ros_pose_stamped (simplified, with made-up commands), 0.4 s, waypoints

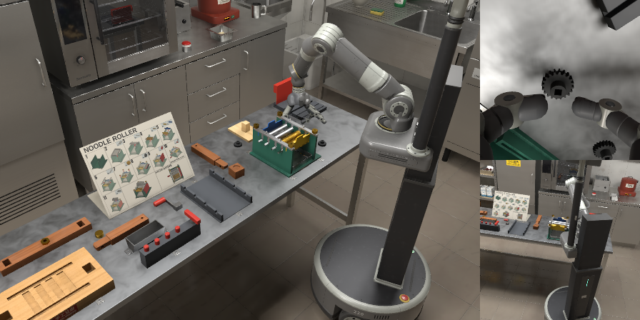R 512 -173 889, -11 8 -99, -87 -49 5, 24, tips 0 -25 158, 30 125 157, 0 23 160, -30 125 157. Base. Camera 1 1775 2115, 32 -74 -59, -92 -40 1
pose: {position: {x: 0.5117, y: -0.1726, z: 0.8895}, orientation: {x: -0.861, y: 0.504, z: 0.066, w: 0.009}}
gripper: {position: 0.0240}
thumb: {thumb_x: 0.0000, thumb_y: -0.0247, thumb_z: 0.1580}
index: {index_x: 0.0303, index_y: 0.1249, index_z: 0.1568}
middle: {middle_x: 0.0000, middle_y: 0.0226, middle_z: 0.1602}
ring: {ring_x: -0.0303, ring_y: 0.1250, ring_z: 0.1567}
base: {forward: 0.0000, left: 0.0000, turn_left: 0.000}

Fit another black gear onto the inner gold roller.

pose: {position: {x: 0.5104, y: -0.1719, z: 0.8655}, orientation: {x: -0.828, y: 0.556, z: 0.067, w: 0.012}}
gripper: {position: 0.0235}
thumb: {thumb_x: 0.0000, thumb_y: -0.0238, thumb_z: 0.1572}
index: {index_x: 0.0303, index_y: 0.1251, index_z: 0.1568}
middle: {middle_x: 0.0000, middle_y: 0.0226, middle_z: 0.1603}
ring: {ring_x: -0.0303, ring_y: 0.1251, ring_z: 0.1568}
